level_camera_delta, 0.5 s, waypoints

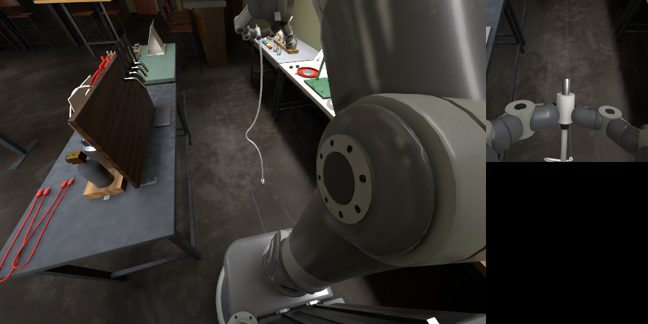R 49 139 623, -14 71 70, 98 0 19, 10, tips 0 -20 158, 30 94 176, 0 14 160, -30 99 175. Base. Camera 1473, 0 77 64, 100 0 0

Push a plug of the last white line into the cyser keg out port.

R500452500499500501490t500507497i500499500m500488493r500499501 B500500500
